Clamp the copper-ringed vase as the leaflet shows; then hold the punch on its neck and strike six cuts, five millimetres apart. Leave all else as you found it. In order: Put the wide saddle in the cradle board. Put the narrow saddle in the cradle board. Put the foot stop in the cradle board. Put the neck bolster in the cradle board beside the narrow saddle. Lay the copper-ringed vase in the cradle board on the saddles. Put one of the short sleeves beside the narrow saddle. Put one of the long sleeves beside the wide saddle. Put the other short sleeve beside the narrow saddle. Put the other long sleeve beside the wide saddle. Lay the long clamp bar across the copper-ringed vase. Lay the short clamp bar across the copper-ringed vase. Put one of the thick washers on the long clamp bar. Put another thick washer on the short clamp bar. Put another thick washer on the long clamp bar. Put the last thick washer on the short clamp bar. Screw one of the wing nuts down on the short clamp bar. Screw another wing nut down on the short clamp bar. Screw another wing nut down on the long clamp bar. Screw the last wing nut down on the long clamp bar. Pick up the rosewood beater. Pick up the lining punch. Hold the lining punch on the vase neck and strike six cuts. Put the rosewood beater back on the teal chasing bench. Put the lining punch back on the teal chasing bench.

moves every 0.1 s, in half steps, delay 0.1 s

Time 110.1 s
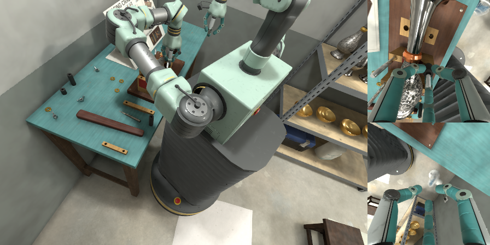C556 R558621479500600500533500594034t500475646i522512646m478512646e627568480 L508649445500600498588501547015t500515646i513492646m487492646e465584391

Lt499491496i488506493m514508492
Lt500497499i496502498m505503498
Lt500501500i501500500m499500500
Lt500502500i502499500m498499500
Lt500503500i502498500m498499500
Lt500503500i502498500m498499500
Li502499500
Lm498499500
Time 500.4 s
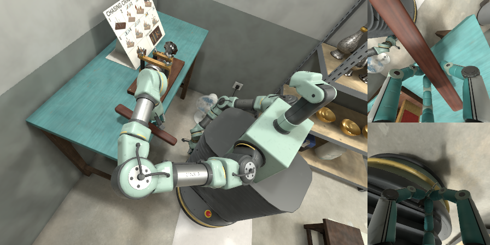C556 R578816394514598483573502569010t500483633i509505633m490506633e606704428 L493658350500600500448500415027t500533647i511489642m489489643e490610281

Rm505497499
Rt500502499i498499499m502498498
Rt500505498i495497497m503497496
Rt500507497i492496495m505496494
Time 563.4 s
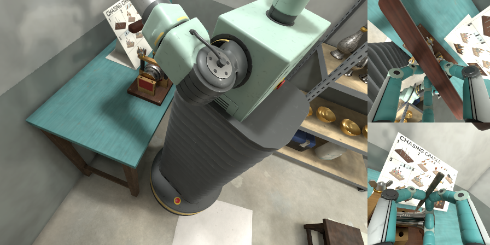C556 R506634469418496557557501582005t500484632i506505632m495505633e611650395 L489596437491599491419498559030t500534647i514489643m486490643e461526380

R501504498 L501494498499500502500
hold
hold
L501496496
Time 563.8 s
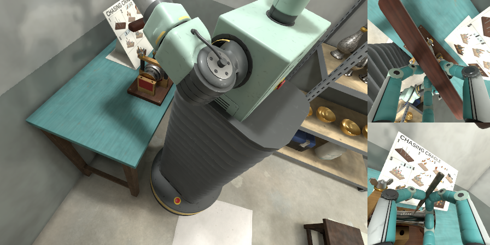C556 R506635469418496557557501582005t500484632i506505632m495505633e611650395 L489595437490599490419498559030t500534647i514489643m486490643e463526381

hold
L501520496
L499640498
L499734496
L501606496
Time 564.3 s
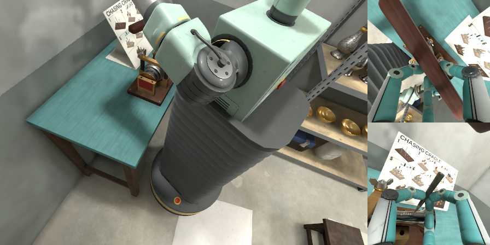C556 R506635469418496557557501582005t500484632i506505632m495505633e611650395 L489600437490599490419497559030t500534647i514489643m486490643e462529382

L503386497
L504288499
L509352490
R505490495 L509452490499500498500
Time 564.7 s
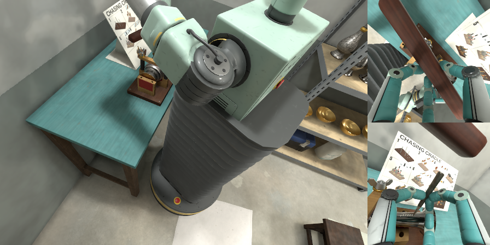C556 R506635469418496557557501582005t500484632i506505632m495505633e611650395 L488601437490599491419497559030t500534647i514489643m486490644e462528382

R500484500e499502512
R498482501
hold
hold
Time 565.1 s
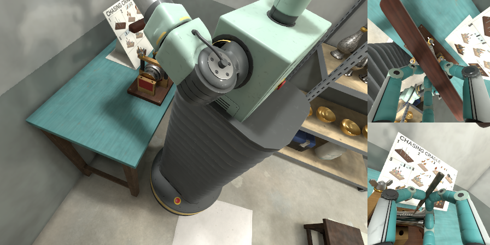C556 R506634469418496557557501582005t500484632i506505632m495505633e611650396 L489595436491599490419499559030t500534647i514489643m486490644e463525381

hold
hold
hold
hold
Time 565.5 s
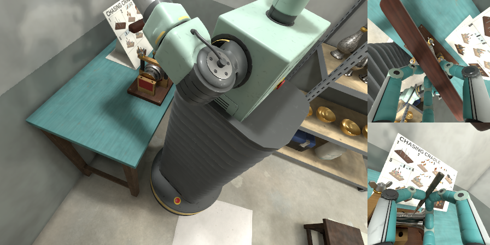C556 R506633469418496557557501582005t500484632i506505632m495505633e611650396 L489595436491599490419499559030t500534647i514489643m486490644e463525381

hold
hold
L495510482502488501500
L487526463502476501500
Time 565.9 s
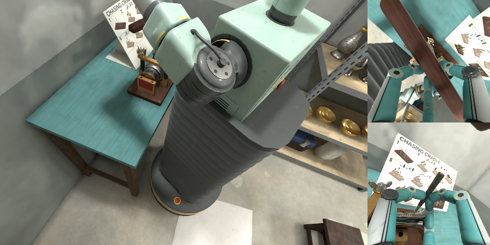C556 R506633469418496557557501582005t500484632i506505632m495505633e611650396 L489595436491599490419499559030t500534647i514489643m486490644e463525381

L475548439502460499500e442544461
R499494496 L465562422502448499500e429558448
R499482498 L460574410502440499500
R499468498 L457578405502434499500
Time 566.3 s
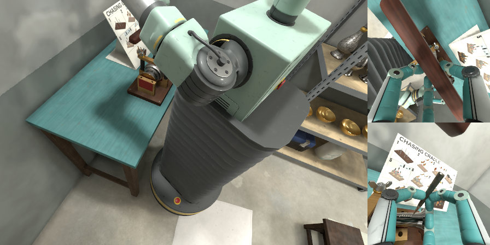C556 R507633469418496557557501582005t500484632i506505632m495505633e611650396 L486602429493599489409498542030t500534647i514489643m486490644e455531376

R501452498 L458580402502434499500
R501444496 L460580402502432499500
R501434496 L460582402502432499500
R501426498 L460582402504432501500
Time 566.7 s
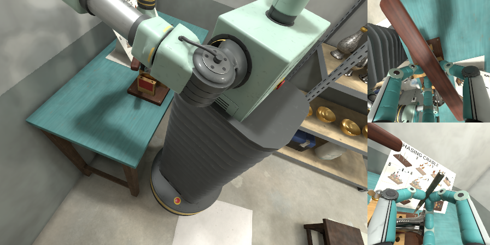C556 R506627469418496557557501582005t500484632i506505632m495505633e610651397 L479616413498599489400499505030t500534647i514489643m486490644e442543362

R502418499 L458582402502432501500
R502416499 L458582402502432501500
R502426499 L460580402502432501500
R502440499e469500531 L460580402504434501500
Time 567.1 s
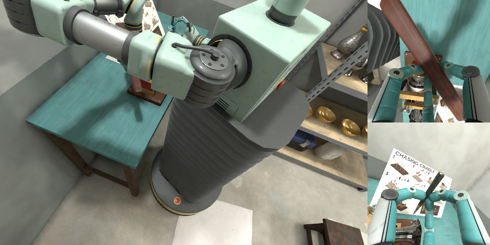C556 R506615469418496557557501582005t500484632i506505632m495505633e605651400 L472631397503599490406499466030t500534647i514489643m486490644e434555345

R502462499 L460580402503434503500
R502480499 L460582402501434502500
L462582403501432502500
L462582405501432502500e509548384
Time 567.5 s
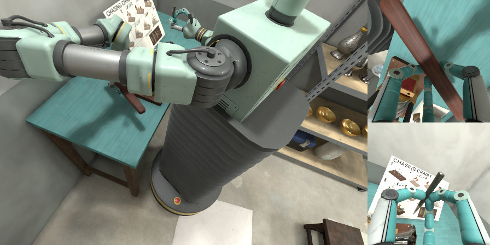C556 R506607469418496557557501582005t500484632i506505632m495505633e601651404 L464645381505600493426499433030t500534647i514489643m486490644e431567325

L461580406503432503500
L463578409501436502500
L471574426501448502500
L479568447499464502500
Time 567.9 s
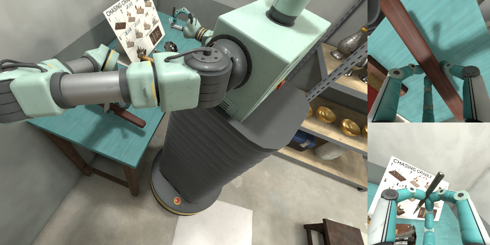C556 R506607469418496557557501582005t500484632i506505632m495505633e601651404 L458660365506600497458500409030t500534647i514489643m486490644e433575305

L491558473501480502500
L497546489
L501536498
L502526501
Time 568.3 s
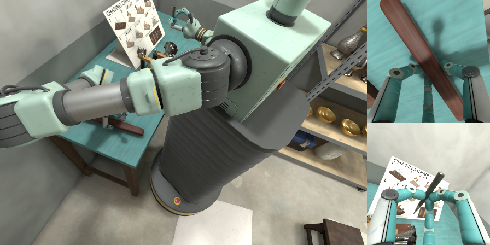C556 R506607469418496557557501582005t500484632i506505632m495505633e601651404 L455671358506600498474500404030t500534647i514489643m486490644e435580298

L502516499
hold
hold
Li500519495m503519494
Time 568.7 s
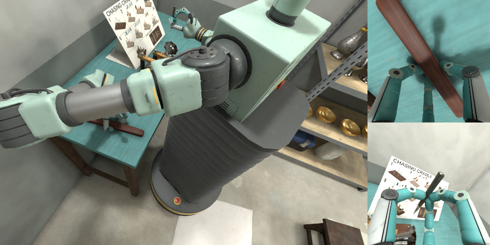C556 R506607469418496557557501582005t500484632i506505632m495505633e601651404 L455675358506600499474500404030t500533646i514489643m486490644e436582299

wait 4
R504498501
hold
hold
L504502499t500483494i499508498m503508497
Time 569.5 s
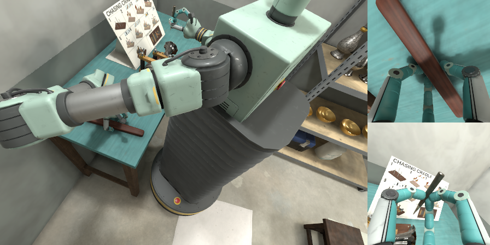C556 R506607469418496557557501582005t500484632i506505632m495505633e601651404 L454675358506600498474500403030t500533646i514489643m486490644e436582299

Lt500499500i499500500m501500500
Lt500501500i501499500m499499500
Lt500503500i503499500m497499500
Lt500503500i505499500m495499500
Lt500508500i514495502m486495501
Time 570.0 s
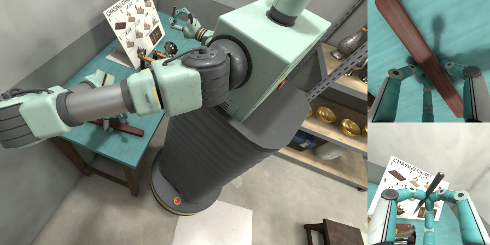C556 R506607469418496557557501582005t500484632i506505632m495505633e601651404 L455675358506600498474500404033t500536646i514487643m486488644e436583299

Lt500509500i517493503m483493502
Lt500509500i513495503m487494502
Lm490496502
Lt500498500i503499501m491496502
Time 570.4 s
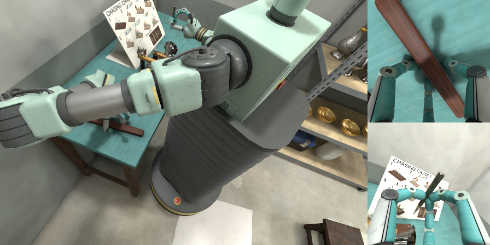C556 R506607469418496557557501582005t500484632i506505632m495505633e601651404 L455675358506600498474500404058t500544646i529482646m474484645e436583299

Lt500494500m490496502
Lt500492500m490496502
L500500500i501500500m490495503
Lm490495503
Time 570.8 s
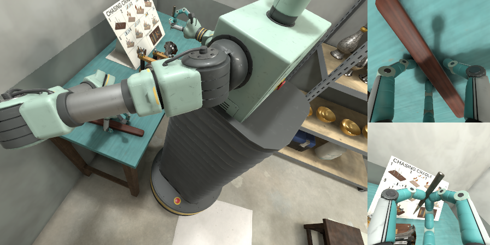C556 R506607469418496557557501582005t500484632i506505632m495505633e601651404 L455675358506600499474500404059t500541646i532481647m470483645e436583299

Lm490495503
hold
hold
L500480500m490495502
L499458498e495474496
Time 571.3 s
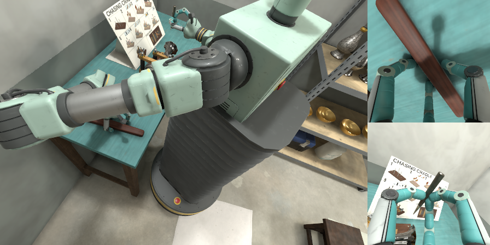C556 R506607469418496557557501582005t500484632i506505632m495505633e601651404 L455675358505600499474500404059t500538646i533481647m468482646e436583299

L489428487m494497501
L479410471m504502499
L463402453m507503499
L451404437m507503499
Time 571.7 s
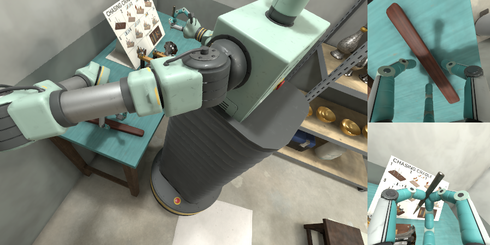C556 R506607469418496557557501582005t500484632i506505632m495505633e601651404 L452663355506600499474500404064t500538646i533481647m462479647e436577295

L443406428
L440408425
L439408427
L439410427
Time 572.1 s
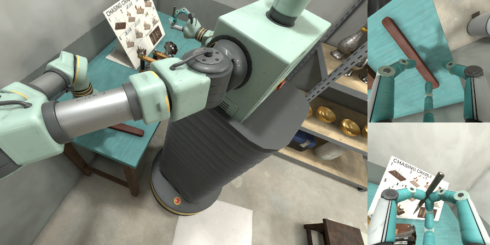C556 R506607469418496557557501582005t500484632i506505632m495505633e601651404 L442648343506600499474501404060t500538646i533481647m467481647e440567280

L440412430498500499500
L446418433
L455432444
L466448458
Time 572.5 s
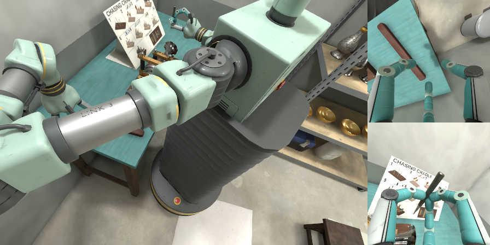C556 R506607469418496557557501582005t500484632i506505632m495505633e601651404 L432634332506600499474500404060t500538646i533481647m467481647e447562267

L482468476
hold
L501494498
hold
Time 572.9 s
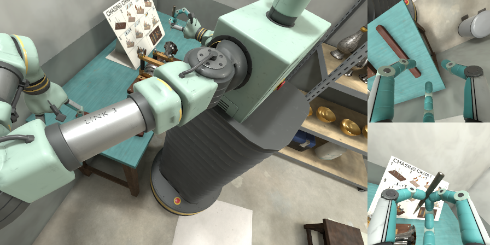C556 R506607469418496557557501582005t500484632i506505632m495505633e601651404 L428629328506600498474500404060t500538646i533481647m467481647e450561264

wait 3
L504496501
hold
L506496502
hold
hold
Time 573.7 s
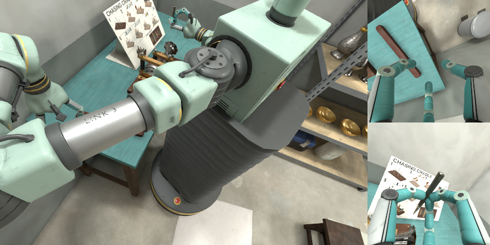C556 R506607469418496557557501582005t500484632i506505632m495505633e601651404 L428629328506600498474500404060t500538646i533481647m467481647e450561264

L502496499
hold
R491496494500496500500
R468492481501488498500
R440486463501480498500
R417482446503472497500
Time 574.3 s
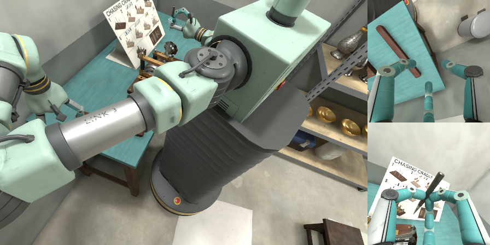C556 R504607468417496555555501584005t500484632i506505632m495505633e601651405 L428629327506600498474500404060t500538646i533481647m467481647e450561264

R406476433505468497500
R402474426507464496500
R406470420509462496500e446484560
R411470416511462497500e445480564
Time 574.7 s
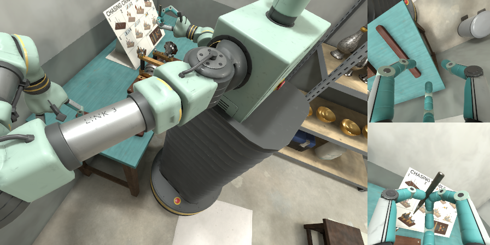C556 R489604457408497540540498592005t500484632i506505632m495505633e592650411 L428629328506600498474500404060t500538646i533481647m467481647e450561264

R417468411511462497500
R421468408514462495500
R425466403516460496500
R430466400520460495500
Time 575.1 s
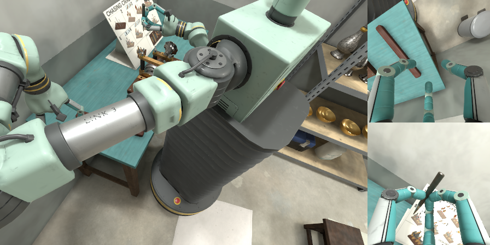C556 R473599442402497519519491598005t500484632i506505632m495505633e582647421 L428629328506600498474500404060t500538646i533481647m467481647e450561264

R437468396520460495500
R443468391522460496500
R449470391524458496500
R456472388526458497500
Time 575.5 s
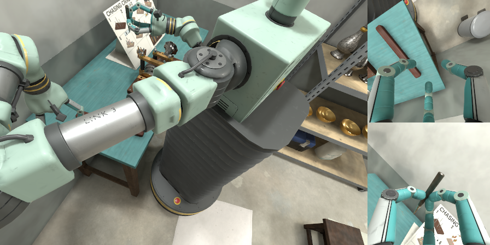C556 R461594424400499496496479598005t500484632i506505632m495505633e572642429 L428629328506600498474500404060t500538646i533481647m467481647e450561264

R464476391528460497500
R469478392528462497500
R477482394528462497500
R482486398530462498500
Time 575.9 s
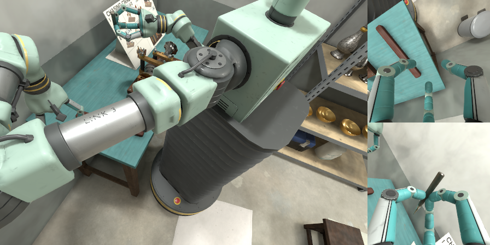C556 R453590405404503473474465590005t500484632i506505632m495505633e561634436 L428629328506600498474500404060t500538646i533481647m467481647e450561263

R488490399530462498500
R491494402532464498500
R497496406532464496500
R502500409532464496500
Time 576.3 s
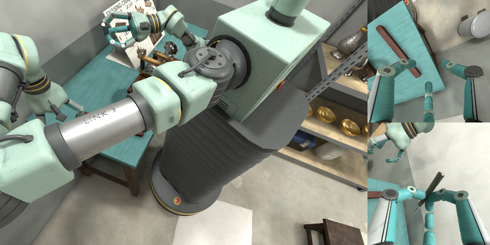C556 R450589387412511455455451575005t500484632i506505632m495505633e551625442 L428629328506600498474500404060t500538646i533481647m467481647e450561263

R505504414532464496500
R508508417532466498500
R513512423534466499500
R516516428534466499500
